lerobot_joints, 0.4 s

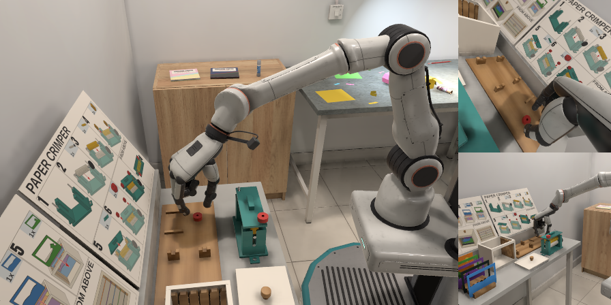R joints -9 14 99 15 42 -53, 669 170 60, -1 0 -100, 83 55 0, 22, tips 22 36 177, 22 97 179, 9 61 106, -14 57 94, -30 55 85. Torso joints 302. Base. Camera 511 891 678, 8 -85 -53, -100 -9 -1
{"j1.pos": -8.6, "j2.pos": 13.8, "j3.pos": 99.1, "j4.pos": 15.3, "j5.pos": 41.6, "j6.pos": -52.8, "grip.pos": 16, "thumb_x.pos": 21.6, "thumb_y.pos": 35.9, "thumb_z.pos": 176.8, "index_x.pos": 21.9, "index_y.pos": 97.1, "index_z.pos": 178.6, "middle_x.pos": 8.9, "middle_y.pos": 61.5, "middle_z.pos": 105.5, "ring_x.pos": -14.1, "ring_y.pos": 57.1, "ring_z.pos": 93.8, "little_x.pos": -30.4, "little_y.pos": 55.2, "little_z.pos": 84.5, "t1.pos": 302.0, "forward.pos": 0.0, "left.pos": 0.0, "turn_left.pos": 0.0}

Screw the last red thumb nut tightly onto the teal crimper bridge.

{"j1.pos": -8.7, "j2.pos": 14.9, "j3.pos": 101.9, "j4.pos": 19.0, "j5.pos": 37.0, "j6.pos": -54.8, "grip.pos": 14, "thumb_x.pos": 21.6, "thumb_y.pos": 37.9, "thumb_z.pos": 176.8, "index_x.pos": 21.9, "index_y.pos": 95.1, "index_z.pos": 178.6, "middle_x.pos": 8.8, "middle_y.pos": 61.4, "middle_z.pos": 105.6, "ring_x.pos": -14.1, "ring_y.pos": 57.1, "ring_z.pos": 94.0, "little_x.pos": -30.1, "little_y.pos": 55.6, "little_z.pos": 85.1, "t1.pos": 302.0, "forward.pos": -0.1, "left.pos": -0.1, "turn_left.pos": 0.0}
